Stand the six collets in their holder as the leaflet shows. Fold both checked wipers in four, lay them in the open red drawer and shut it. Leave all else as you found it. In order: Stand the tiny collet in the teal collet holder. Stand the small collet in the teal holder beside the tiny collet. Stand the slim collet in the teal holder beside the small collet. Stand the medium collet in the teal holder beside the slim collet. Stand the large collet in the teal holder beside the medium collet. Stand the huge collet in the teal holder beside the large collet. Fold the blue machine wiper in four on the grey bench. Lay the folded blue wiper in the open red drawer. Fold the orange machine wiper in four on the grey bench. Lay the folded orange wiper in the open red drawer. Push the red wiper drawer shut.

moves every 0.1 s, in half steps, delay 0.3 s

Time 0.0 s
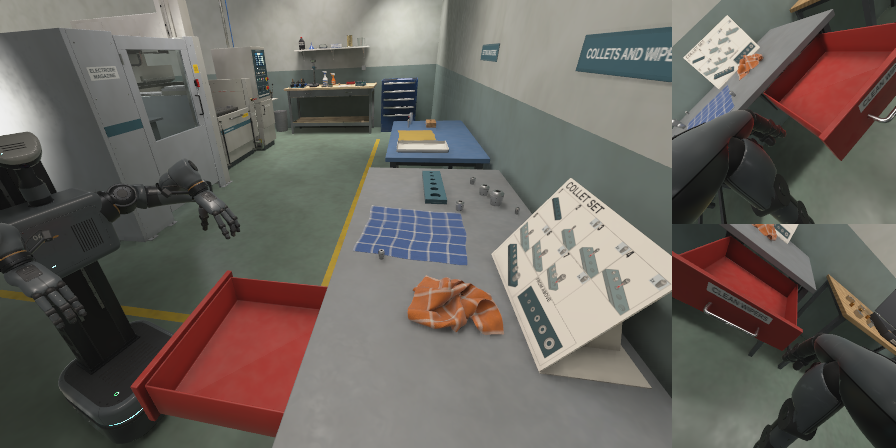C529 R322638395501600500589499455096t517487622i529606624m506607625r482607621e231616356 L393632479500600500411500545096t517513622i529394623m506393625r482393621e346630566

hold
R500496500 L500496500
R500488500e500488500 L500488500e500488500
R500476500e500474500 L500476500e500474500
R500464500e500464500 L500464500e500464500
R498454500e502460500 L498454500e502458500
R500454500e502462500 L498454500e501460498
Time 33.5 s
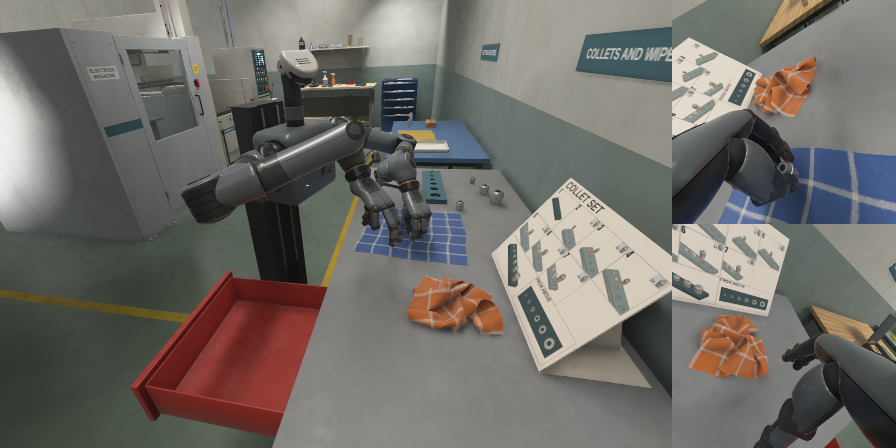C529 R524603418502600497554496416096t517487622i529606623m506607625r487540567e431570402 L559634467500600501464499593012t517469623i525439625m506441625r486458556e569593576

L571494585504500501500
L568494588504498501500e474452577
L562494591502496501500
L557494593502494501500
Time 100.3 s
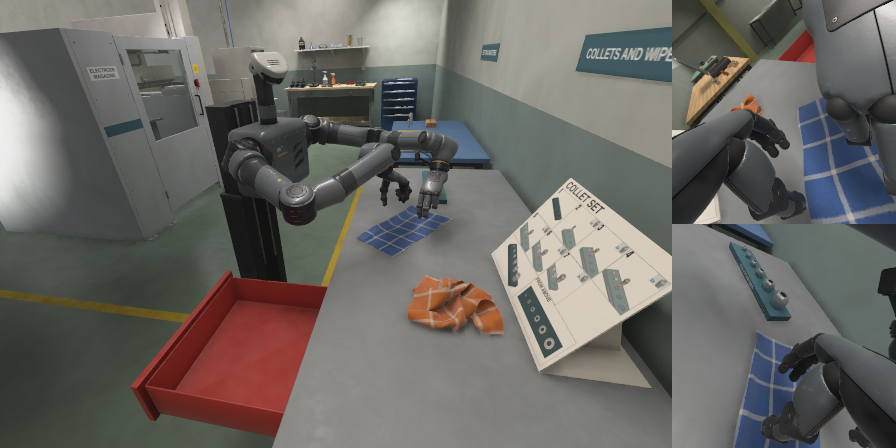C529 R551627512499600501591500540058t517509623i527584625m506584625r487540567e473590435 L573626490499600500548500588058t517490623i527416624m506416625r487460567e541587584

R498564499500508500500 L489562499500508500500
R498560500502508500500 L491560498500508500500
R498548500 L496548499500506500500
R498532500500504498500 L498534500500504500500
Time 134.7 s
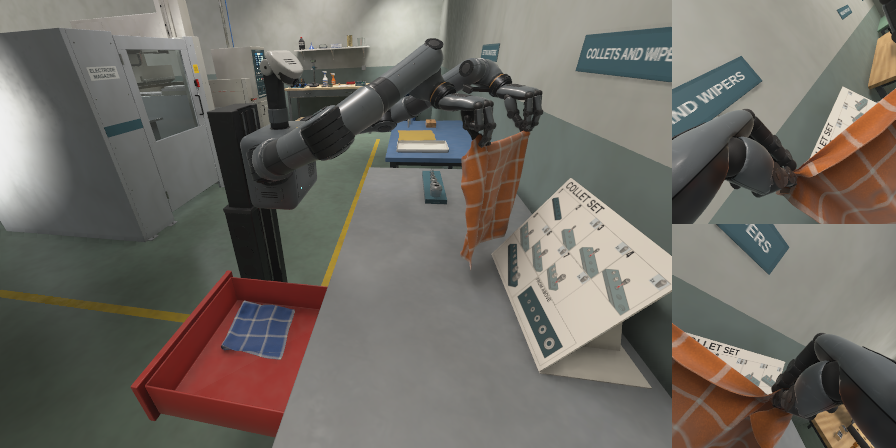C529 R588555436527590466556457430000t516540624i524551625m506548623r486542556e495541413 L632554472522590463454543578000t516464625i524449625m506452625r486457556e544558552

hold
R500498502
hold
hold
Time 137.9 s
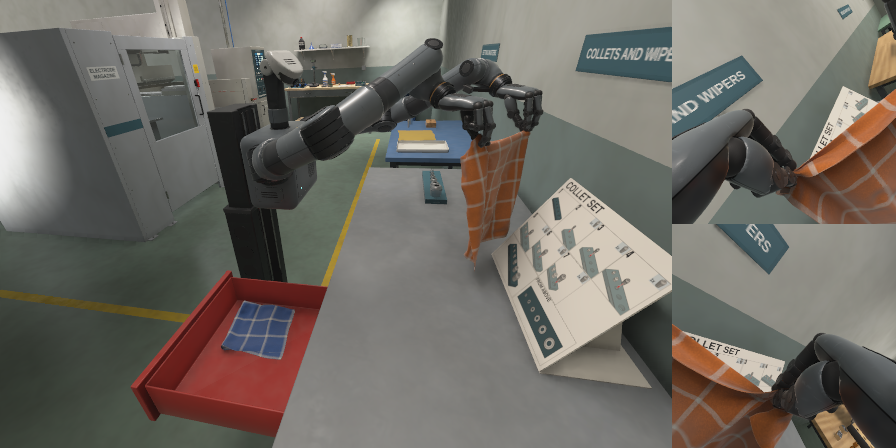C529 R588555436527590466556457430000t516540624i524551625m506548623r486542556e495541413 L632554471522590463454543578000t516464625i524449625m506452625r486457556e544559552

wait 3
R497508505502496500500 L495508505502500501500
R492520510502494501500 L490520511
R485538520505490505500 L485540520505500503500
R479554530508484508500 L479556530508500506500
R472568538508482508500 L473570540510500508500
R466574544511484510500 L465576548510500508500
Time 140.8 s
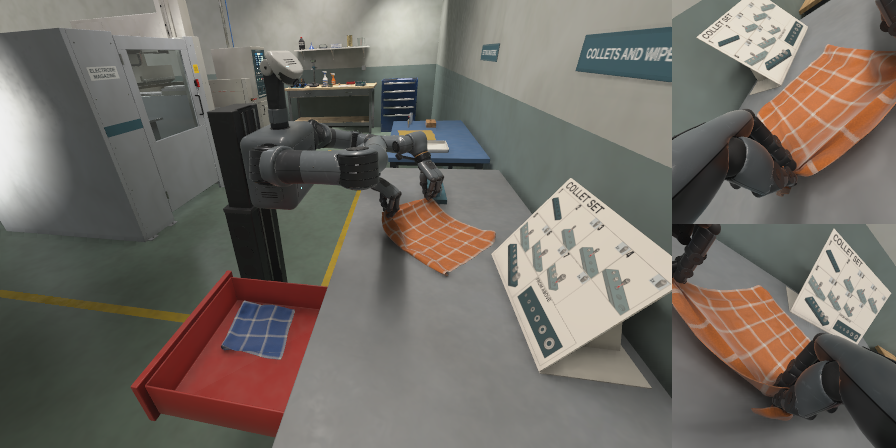C529 R543632496501600499581499442000t516540624i524551625m506548623r486542556e512564424 L585632531501600499448502586000t516464625i524449625m506453625r486457556e518596620

R479532524e516496537 L480534528
R486520516t507539478 L486520518t506458477
R491512506t505528486i499487493m500493494r500500502 L494512508t504469485i499513494m500509492r500501502
Rt502503496i500504499m500509499r500498506 Lt501494496i501495500m500491499r500501505
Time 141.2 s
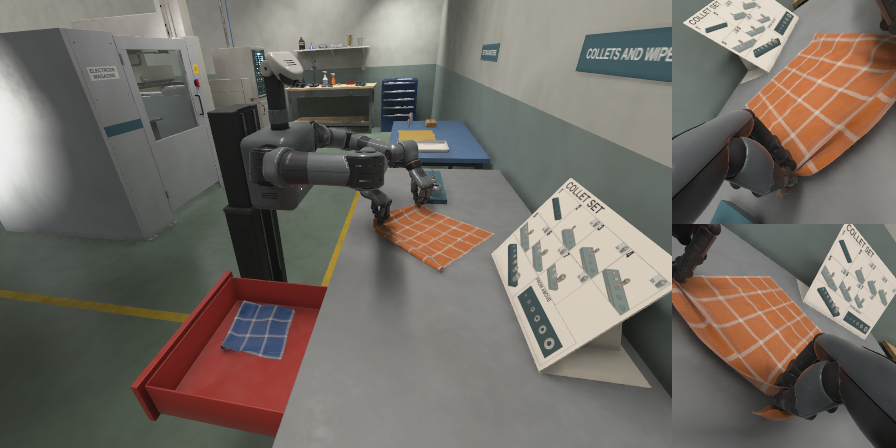C529 R536642504501600500582500442000t516540624i524551625m506548623r486542556e517568435 L579642540500600500448500586000t516464625i524450625m506453625r486457556e508595628

Rt501485500i501515500m500519501r500498507 L500500500t500512499i502484500m500479500r500500507
Rt501481501i502517500m500520502r500499506 Lt500515500i502482499m500480501r500500507
Rt500482502i501515500r500500505 Lt500516501i501484499m500485501r500501505
Rt500493500i501506499r500500503 Lt500506500i501493500m500495500r500501503
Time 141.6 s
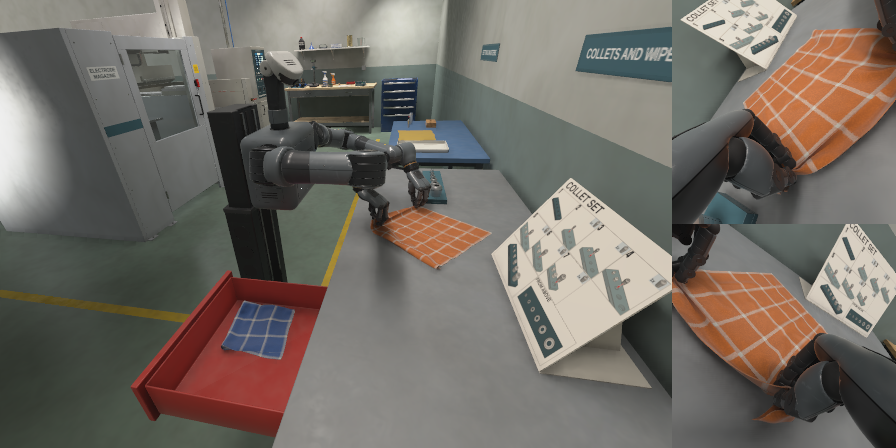C529 R535644505500600500582500442002t517539622i524557625m506557623r487541562e518569436 L578644541500600500448500586003t517463622i524443625m506443624r487458561e507595629

Rm500501500 Li500499500r500501502
R500498500 L500498500t500501500i500499500m500499500
R499490502500498500500t500498500i500501500m500501500 L498490500t500502500
R499478502500496500500 L497478503
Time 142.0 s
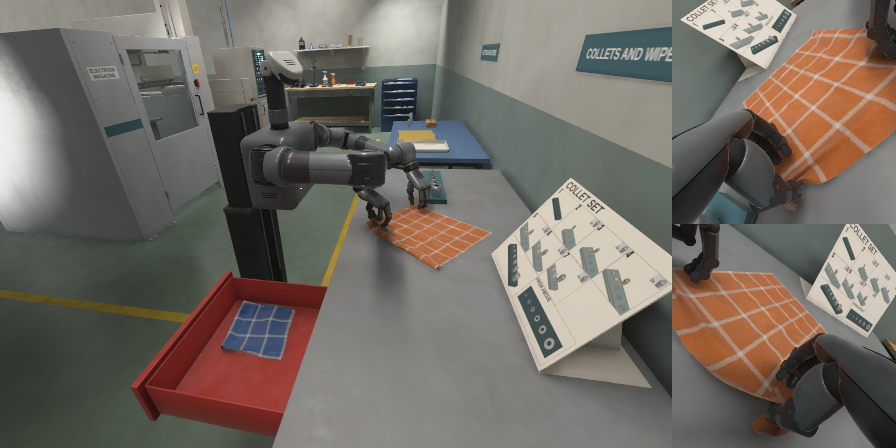C529 R535644505500600500582500442032t517523623i526571624m506571625r487540566e518569436 L578644541500600500448500586032t517477623i526429625m506429625r487459566e507595629

R499456502500492500500 L495456503500504500500
R504442499500486500500t500497500i500503500m500503500 L490440502500508500500t500503500i500497500m500497500
R523450484500482500500t500492500i501509500m500509500 L482448494500518500500t500508500i501492500m500491500
R543468466500478502500t500489500i501512500m500512500 L475466484500530500500t500512500i501489500m500489500
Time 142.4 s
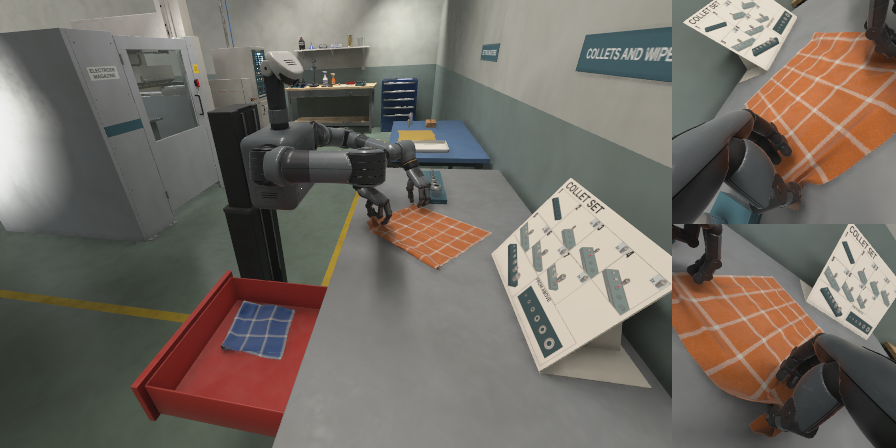C529 R535640506500600500583500444033t517522623i526571624m506572625r487540566e518568436 L577641541500600500449500586034t517478623i526428624m506428625r487460567e507594629

R555484457500478502500 L476482477500536502500t500509500
R560492454500478500500m500504500 L475492475500538502500m500496500
R560494454500480500500 L473494476500538500500
R557494457500480500500 L473494476500538500500
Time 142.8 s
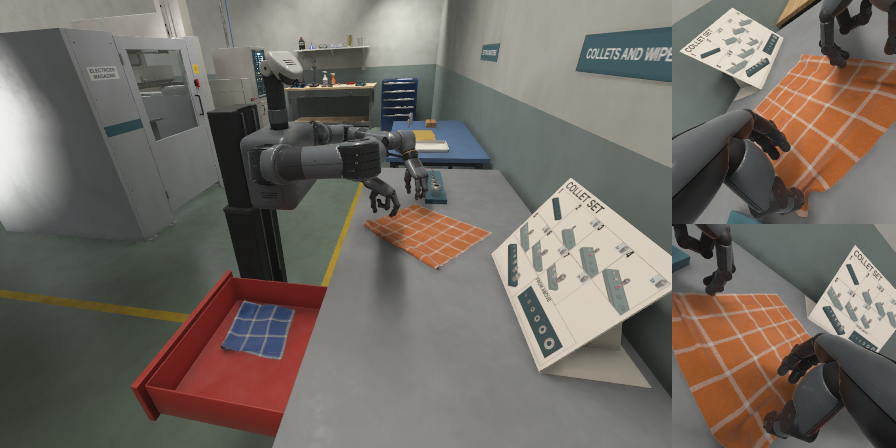C529 R543631500500600500591500458055t517512623i527583624m506583625r487540566e512560425 L573631539500600500467500594055t517489623i527417624m506418625r487460567e509590630

R557494457500480502500 L473494476500538502500
R557494455500480502500 L473494476500538502500
R559494454502480500500 L474494478500538500500
R559494456502478500500 L473494476500538500500
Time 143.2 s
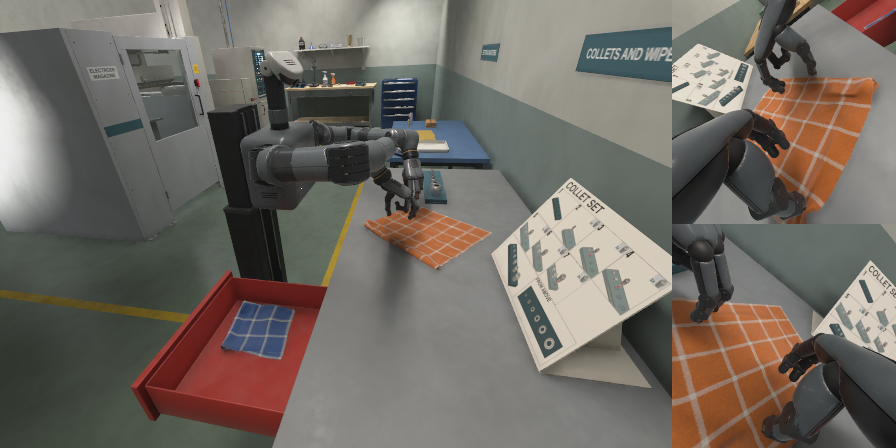C529 R556629490500600500596500473057t517510623i527584624m506584625r487540566e504558415 L567630533500600500495500600057t516490623i527416624m506416625r487460567e513592626

R557494457502478500500 L473494476500536502500
R557494457502480500500 L474494478500536502500
R557494457500480500500 L474494478500536500500
R559494456500480500500 L473494476500538500500
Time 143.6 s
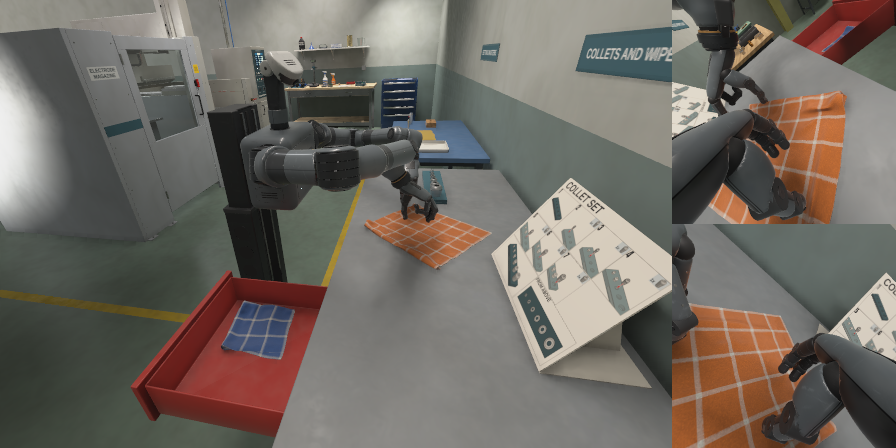C529 R567628482500600500599500487057t517510623i527584624m506584625r487540566e500559410 L562628529500600500520500598057t516490623i527416624m506416625r487460567e517594623

R557494457502478500500 L473494476500538500500
R559494454502478500500 L473494476500538500500
R557496455500480500500 L473494476500538502500
R556494459500480500500 L476494477500536502500
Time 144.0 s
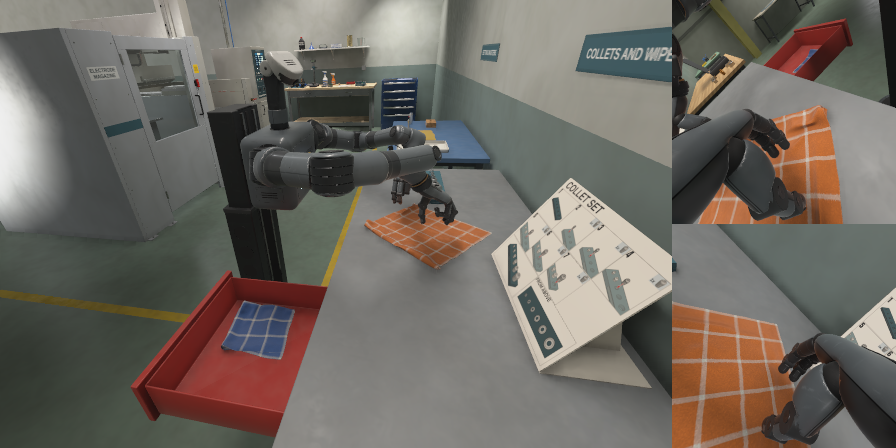C529 R581627471500600500600500504057t517510623i527584624m506584625r487540566e497561406 L556627524500600500549500587058t516490623i527416624m506416625r487460567e523597615

R549494465502482500500 L479494481500530500500e520498472
R540496471502484500500 L482496484500526500500e517496477
R528498479500490498500 L485496489500518500500
R515498488500494498500 L490498492500510500500
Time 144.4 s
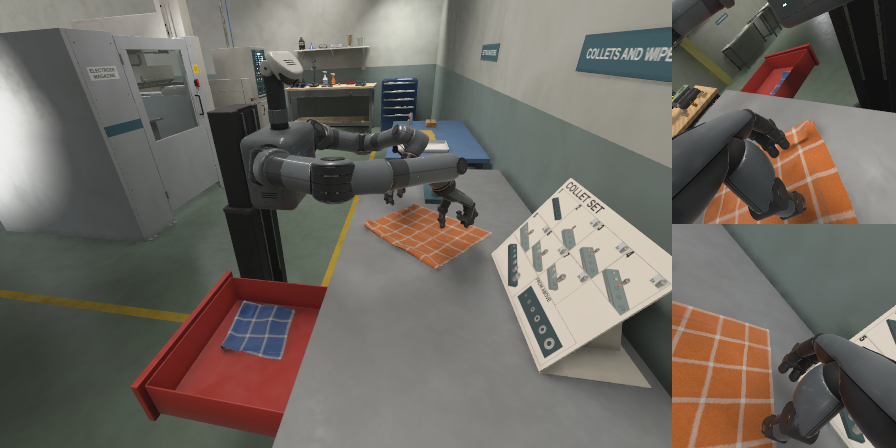C529 R593626462499600500598500518057t517510623i527584624m506584625r487540566e498565407 L551626519500600500570500571058t516490623i527416624m506416625r487460567e529598608

R507496496 L497498497500504500500
L500500500
hold
hold
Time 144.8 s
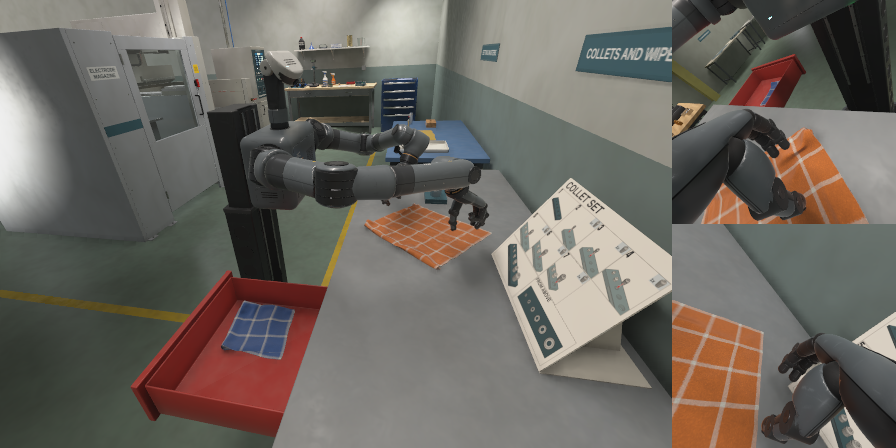C529 R597625458500600500597500524057t517510623i527584624m506584625r487540566e499567407 L549625517500600500576500564058t516490623i527416624m506416625r487460567e530597606

R498502500 L500502502
R495512505 L498510509
R491524513 L498522517500502500500
R489542515500502500500 L497540521
R489556515500504500500 L497556521500504500500
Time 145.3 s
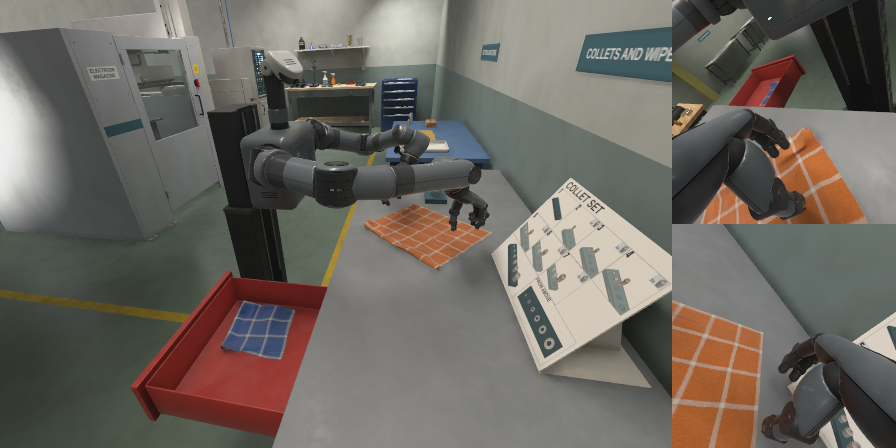C529 R597626459500600500597500524057t517510623i527584624m506584625r487540566e499567407 L548626518500600500576500565058t516490623i527416624m506416625r487460567e530598606

R493562512500504500500 L498562515
R494560508 L499560511500504500500
R497548503500502500500 L500546506
R498532500 L499532502
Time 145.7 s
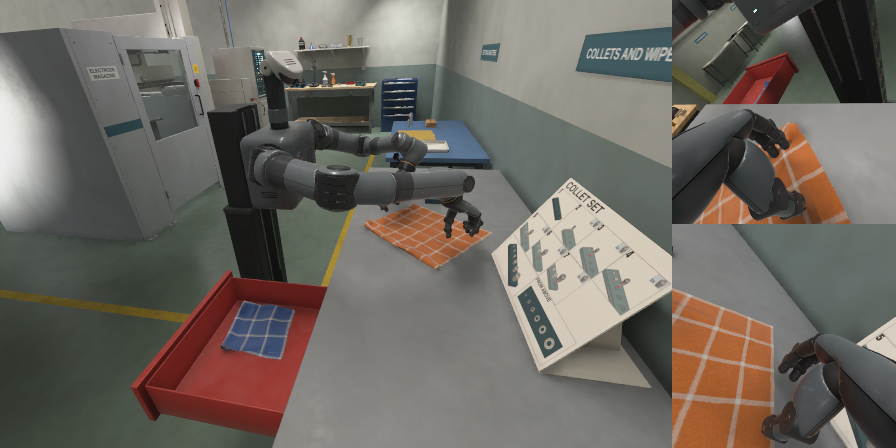C529 R595636462500600500598500522057t517510623i527584624m506584625r487540566e499570408 L548635522500600500578500563058t516490623i527416624m506416625r487460567e527600609

R500518500 L498518500
R498510500 L498510500
R500506500 L500506500
R500508500 L500506500
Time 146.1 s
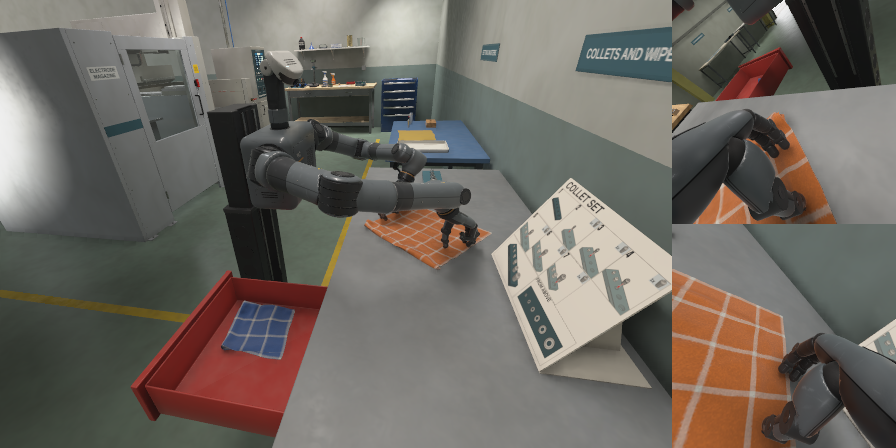C529 R594645462500600500598500521057t517510623i527584624m506584625r487540566e500574409 L548645523500600500579500562058t516490623i527416624m506416625r487460567e525604610

R500508500 L500506500
R500508500 L500506500
L500506500
Lm500499500
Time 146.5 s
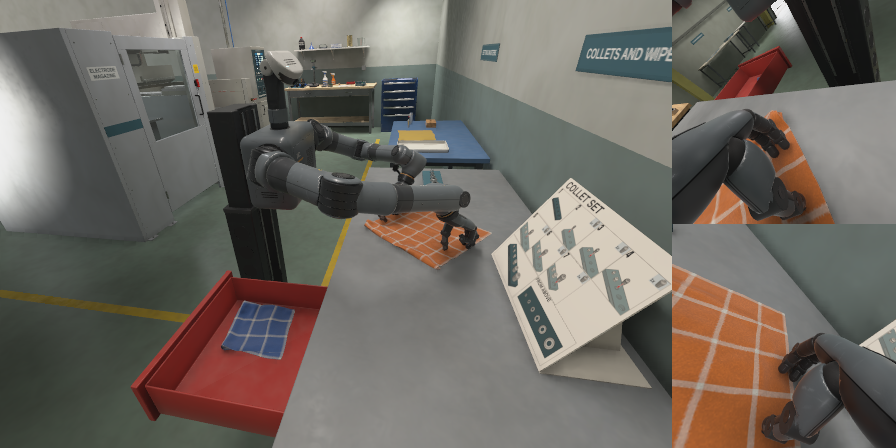C529 R594646462500600500598500521057t517510623i527584624m506584624r487540566e501574409 L548646523500600500579500562058t516490623i527416624m506416625r487460567e524604610

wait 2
Rm500501501
R498508500 L500506500
R498510500500500500500t500504501i500496501m500498501 L500508500500500500500t500496500i500503500m500502500
Rt500506500i499494500m500495500 Lt500494500i499506500m500505500
hold
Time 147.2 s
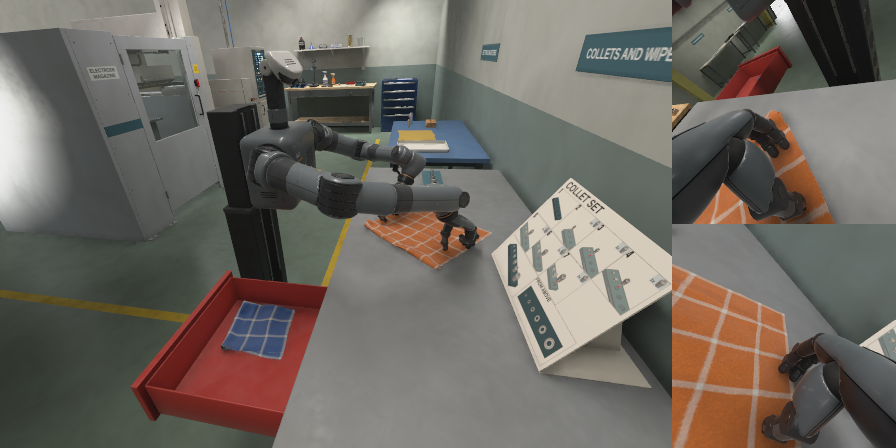C529 R594646462501600500598499521057t517510623i527584624m506583624r487540566e501575409 L548646523500600500579500562058t516491623i527416624m506417624r487460567e524604610

R500512498i500495500m500495500 Li499505500m500505500
Rt500504500i500495500m500496500 Lt501495500i500505500m500504500
Rt500504500m500496500 Lm500504500
R500510498t500504500i500495500m500496500 Lt501495500i500504500m500504500
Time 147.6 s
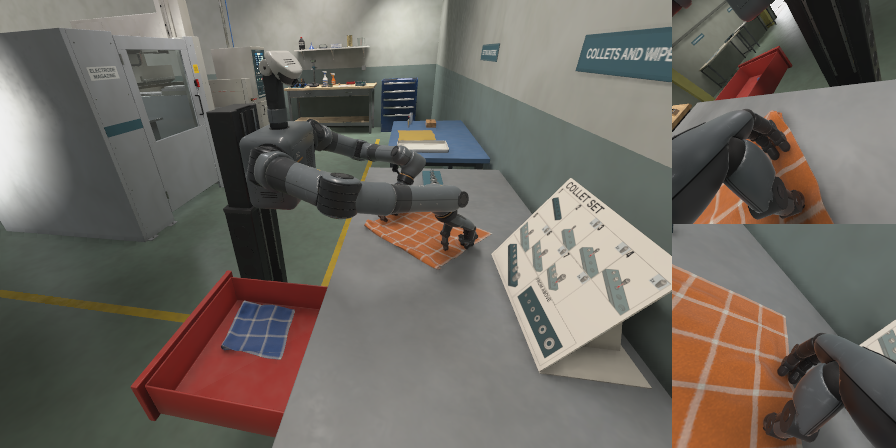C529 R594647463502600500598498521049t517514623i526579624m506579624r487540566e500575409 L548646522500600499579500562051t516488623i527420624m506421624r487460567e524605610

Rt500504500i500495500m500496500 Lt500495500i500504500m500504500
Rt500504500m500496500 Li500504500m500504500
R500512498t500504500i500495500m500496500 L502506501t500495500i500504500m500504500
Rt500504500i500495500m500496500 Li500504500m500504500
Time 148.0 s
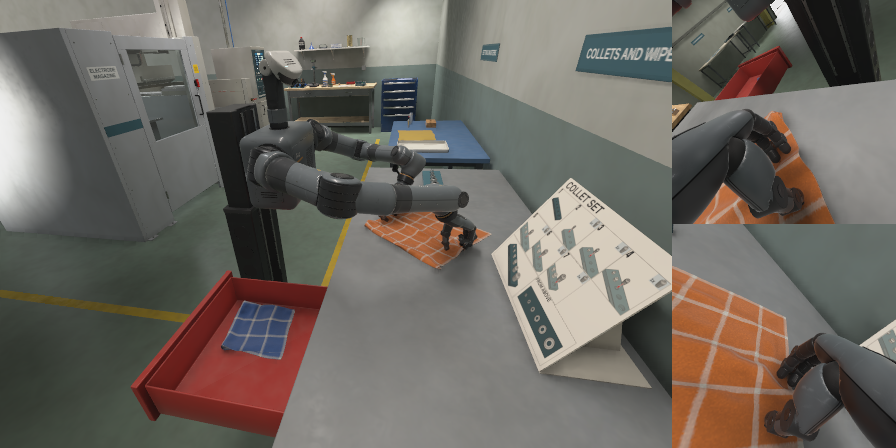C529 R594647463502600500598498521041t517517623i526574625m506574624r487540566e500575409 L548646522500600499579500562044t517485623i526424624m506426624r487460567e524605610

Rt500505500m500496500 L502508500t501495500i500504500m500504500
R500510498i500495500m500496501 Lt501495500i500504500m500504500
Rt500505500i500495500m500496501 Li500504500m500504500
Rt501505500i500495500m500496500 Lt500495500i500504500m500504500
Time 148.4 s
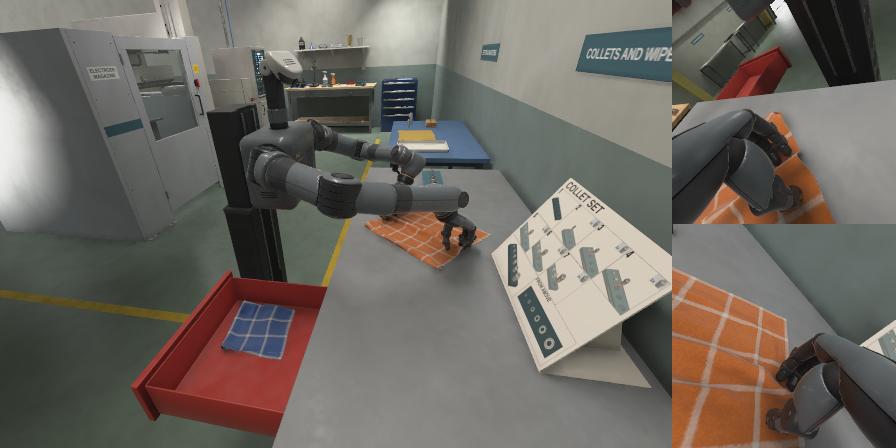C529 R594646463502600500598498521032t516520624i526569625m506568624r487540566e500575409 L548646523500600500579500562035t516482624i526429624m506432624r487460567e524604610

R500512498t501505500i500495500m500495500 Lt500494500i500504500m500504500
Rt500505500i500495500m500495500 Lt500494500i500504500m500504500
Rt500505500i500495500m500495500 Lt500493499i500504500m500504500
Rt500506500i500495500m500495500 Lt500493499i500504500m500504500
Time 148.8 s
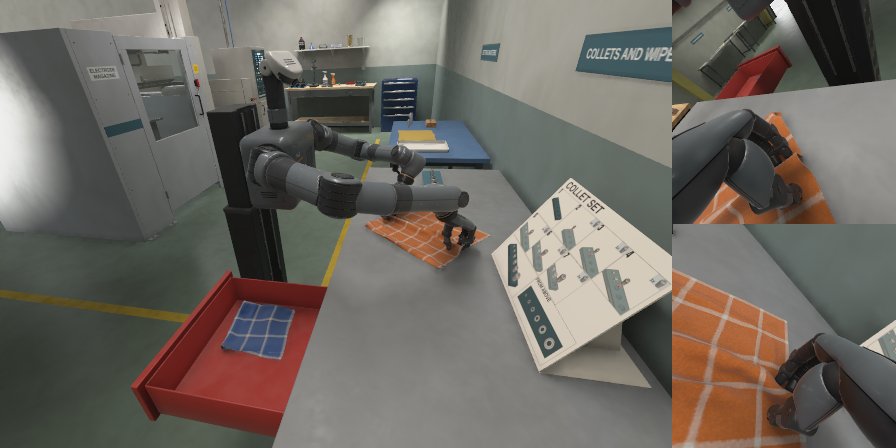C529 R594646463502600500598498521022t517524624i525563625m506563624r487540566e501575409 L548646522500600500579500562028t516479624i525433624m506437624r487460567e524604609

R501510498t500506500i500495500m500495500 L502506500i500504500m500504500
Rt500506500i500495500m500495500 L502506501t501495500i500504500m500504500
Rt500506500i500495500m500495500 L502508501t501496500i500504500m500504500
Rt500507500i499495500m500495500 Lt500496500i500504500m500504500
